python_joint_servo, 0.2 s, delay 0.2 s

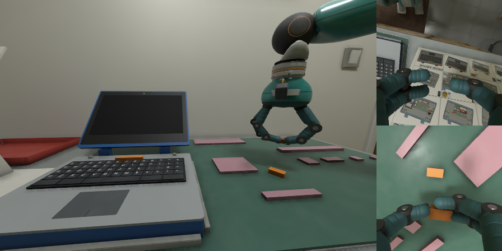R joints 98 95 -73 124 98 -81 15, 414 -308 69, 0 0 -100, 80 60 0, 14, tips 0 -20 129, 12 2 128, -12 21 131. L joints 108 103 -52 119 119 -108 -42, 370 342 251, 0 1 -100, 1 100 1, 24, tips 0 22 129, 12 -20 131, -12 -20 130. Torso joints 402. Base. Camera 188 -24 165, 95 -25 -18, -25 -97 0
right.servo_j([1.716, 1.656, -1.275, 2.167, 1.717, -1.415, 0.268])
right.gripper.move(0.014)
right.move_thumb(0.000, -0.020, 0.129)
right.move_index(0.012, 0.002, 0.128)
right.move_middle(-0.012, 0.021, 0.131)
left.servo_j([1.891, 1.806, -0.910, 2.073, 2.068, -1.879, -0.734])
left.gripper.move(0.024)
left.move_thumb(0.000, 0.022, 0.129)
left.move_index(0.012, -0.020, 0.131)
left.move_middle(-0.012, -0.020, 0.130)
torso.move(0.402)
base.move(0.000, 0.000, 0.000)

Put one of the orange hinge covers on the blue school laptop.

right.servo_j([1.907, 1.435, -1.224, 2.097, 1.821, -1.585, 0.306])
right.gripper.move(0.000)
right.move_thumb(0.000, -0.015, 0.127)
right.move_index(0.012, 0.003, 0.128)
right.move_middle(-0.012, 0.012, 0.128)
left.servo_j([1.893, 1.807, -0.909, 2.072, 2.070, -1.880, -0.734])
left.move_middle(-0.012, -0.020, 0.131)
